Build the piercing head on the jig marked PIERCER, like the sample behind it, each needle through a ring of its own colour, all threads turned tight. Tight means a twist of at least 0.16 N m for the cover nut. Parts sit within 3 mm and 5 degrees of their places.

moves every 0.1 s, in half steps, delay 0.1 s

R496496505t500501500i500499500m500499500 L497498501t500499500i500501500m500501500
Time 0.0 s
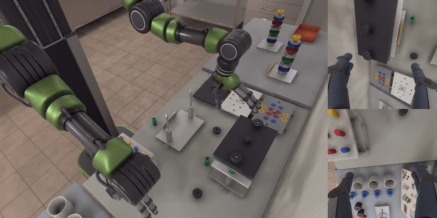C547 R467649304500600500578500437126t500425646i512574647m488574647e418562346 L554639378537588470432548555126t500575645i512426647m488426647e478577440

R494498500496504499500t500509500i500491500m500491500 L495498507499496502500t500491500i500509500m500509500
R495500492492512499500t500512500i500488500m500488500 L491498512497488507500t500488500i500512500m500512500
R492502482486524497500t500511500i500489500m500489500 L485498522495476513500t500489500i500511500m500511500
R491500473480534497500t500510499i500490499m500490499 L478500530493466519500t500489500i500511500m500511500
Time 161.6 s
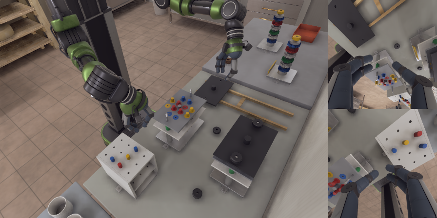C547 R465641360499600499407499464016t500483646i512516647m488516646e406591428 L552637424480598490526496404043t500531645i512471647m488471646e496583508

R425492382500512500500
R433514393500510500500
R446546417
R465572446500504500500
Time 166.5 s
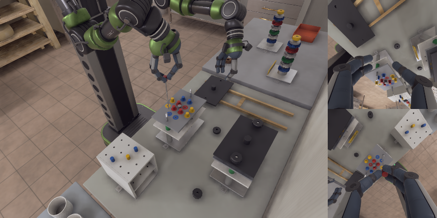C547 R498604388496600499401496484002t500492645i512509646m488512646e423588433 L552637424480598490526496404043t500531645i512471647m488471646e496583508

R582542595500508500500
R563566575
R538578546
R519574524t500506497m500492497
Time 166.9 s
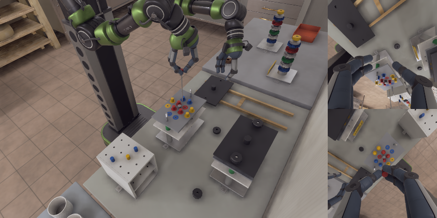C547 R509611400495600499401495487002t500492645i512509646m488512646e425588437 L552637424480598490526496404043t500531645i512471647m488471646e496583508

R503552508
R499528504
hold
hold
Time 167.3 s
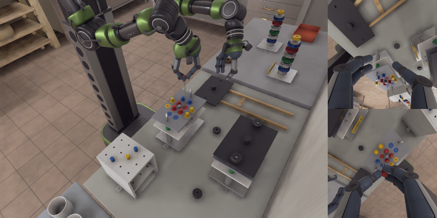C547 R511619402496600500401495488002t500491645i512509646m488512646e424590439 L552637424480598490526496404043t500531645i512471647m488471646e496583508

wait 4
R498500499
R496500499
hold
hold
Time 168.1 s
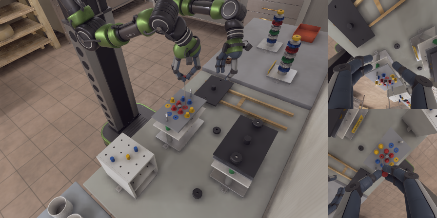C547 R511620402496600499401496488002t500491645i512509646m488512646e423590439 L552637424480598490526496404043t500531645i512471647m488471646e496583508

hold
R497504501
R497508503
R497510503
R497508503
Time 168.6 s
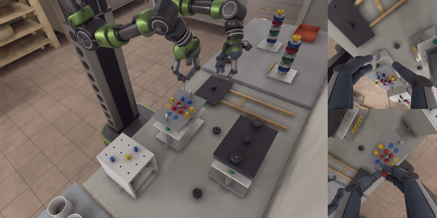C547 R511620402496600499401496488002t500491645i512509646m488512646e423590440 L552637424480598490526496404043t500531645i512471647m488471646e496583508

R497510501
R497512501
R497512501
hold
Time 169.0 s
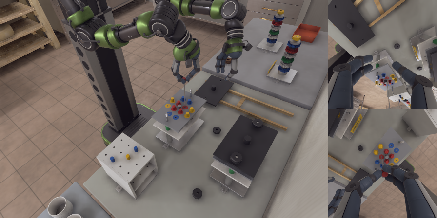C547 R511622402496600499401496488002t500491645i512509646m488512646e422590440 L552637424480598490526496404043t500531645i512471647m488471646e496583508

hold
Rt500506498m500491496
R499498502
hold
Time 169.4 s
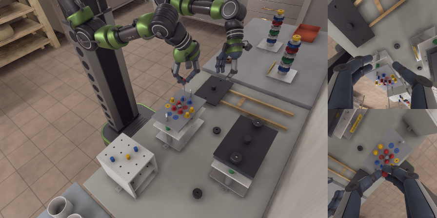C547 R510623402496600499401496488002t500491645i512509646m488512646e422590440 L552637424480598490526496404043t500531645i512471647m488471646e496583508

hold
hold
R498516499
R499534497503500499500
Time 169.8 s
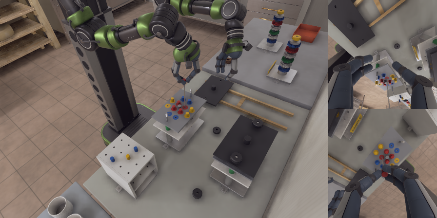C547 R511623402496600499401496488002t500491645i512508646m488511646e422590440 L552637424480598490526496404043t500531645i512471647m488471646e496583508

R498554499
R498564499
R500572500
R500578500
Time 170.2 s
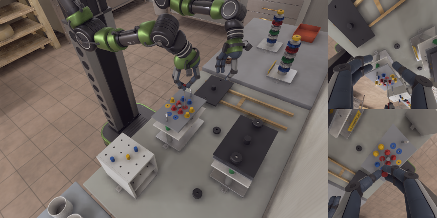C547 R511633401496600501401496488002t500491645i512508646m488511646e421591440 L552637424480598490526496404043t500531645i512471647m488471646e496583508

R499588502
R499594502499500502500
R499590502
R499576502
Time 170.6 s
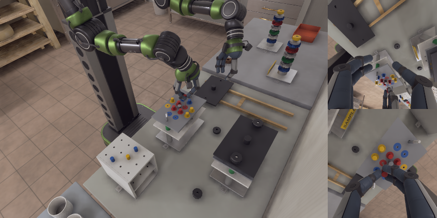C547 R511647401495600501401495488002t500491645i512508646m488511646e421591441 L552637424480598490526496404043t500531645i512471647m488471646e496583508

R499558502
R497540501
R497524501
hold
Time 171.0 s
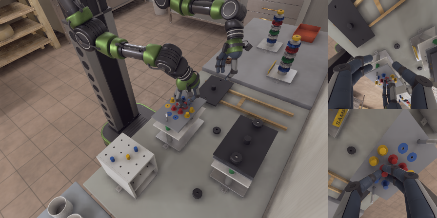C547 R511655401495600501401495488002t500491645i512508646m488511646e421591441 L552637424480598490526496404043t500531645i512471647m488471646e496583508

hold
hold
hold
Rt500505498i500497499m500494498
Rt500502499i500499499m500498499
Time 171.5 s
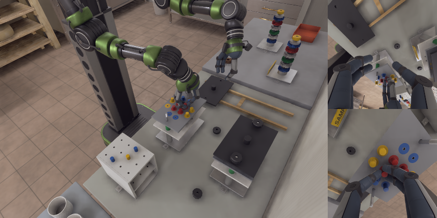C547 R511655401495600501401495488002t500491645i512508646m488511646e421591441 L552637424480598490526496404043t500531645i512471647m488471646e496583508

Rt500499500i500501500m500501500
Rt500498500i500502500m500502500
Rt500497500i500503500m500503500
Rt500497500i500503500
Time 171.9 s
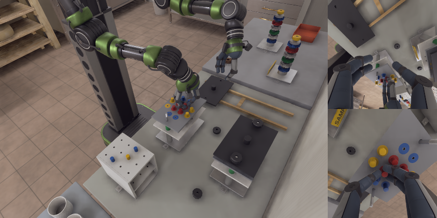C547 R511655401495600501401495488006t500489645i512510646m488514646e421591441 L552637424480598490526496404043t500531645i512471647m488471646e496583508

hold
Rt500497500i500502500
Rm500499500
R499496502i500502500
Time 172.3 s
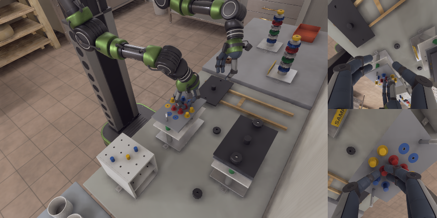C547 R511655401495600501401495488011t500486645i512512646m488515646e421591441 L552637424480598490526496404043t500531645i512471647m488471646e496583508

R499488502
R497468501
R496444499t500498500i500502500m500501500
R485422488
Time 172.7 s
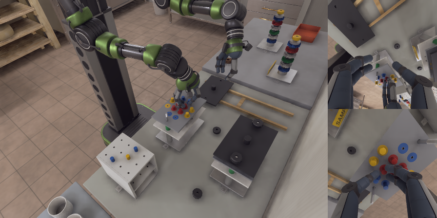C547 R511652401495600500401495488013t500484645i512514646m488514646e420591441 L552637424480598490526496404043t500531645i512471647m488471646e496583508

R470412472500502500500i500502501
R444428445m500501501
R423454422501502498500
R408478405
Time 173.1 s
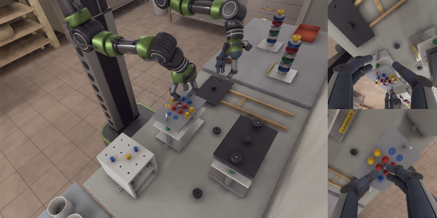C547 R505640395496600500401496488016t500483645i512516647m488516647e417592440 L552637425480598490526496404043t500531645i512471647m488471646e496583508

R400492398499502497500
R397498395499502497500
R397500393499502497500
R397500393
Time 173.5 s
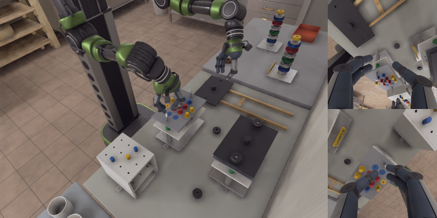C547 R489640378497600501401497489016t500483645i512516647m488516647e412593437 L552637424480598490526496404043t500531645i512471647m488471646e496583508

R397500393499502497500
R397500395
R397500395499502497500
R397502395
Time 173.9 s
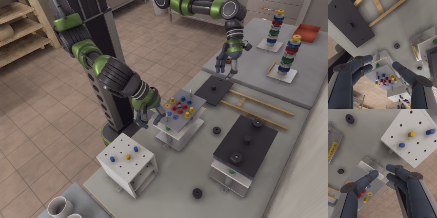C547 R475640364499600501401499490016t500483645i512516647m488516647e409592433 L552637424480598490526496404043t500531645i512471647m488471646e496583508

R400508398499502497500
R412534411
R431558429
R454580457
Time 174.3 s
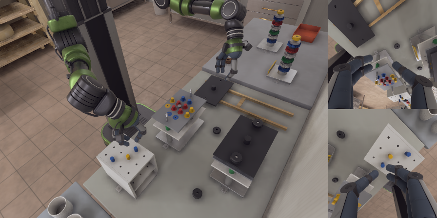C547 R460643348500600500400500491016t500483645i512516647m488516647e406591425 L552637424480598490526496404043t500531645i512471647m488471646e496583508

R476584478
R489574494
R496554500
R499530502
